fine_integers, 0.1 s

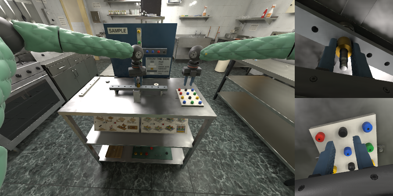R 787 -293 75, 0 0 -100, -3 -100 0, 32. L 772 69 81, 0 0 -100, -23 97 -1, 25. Camera 150 -1 430, 80 1 -61, 1 -100 0
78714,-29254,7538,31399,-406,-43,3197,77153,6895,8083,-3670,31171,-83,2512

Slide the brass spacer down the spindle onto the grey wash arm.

78726,-29247,7538,31399,-404,-46,3197,77168,6896,8087,-3669,31178,-67,4812
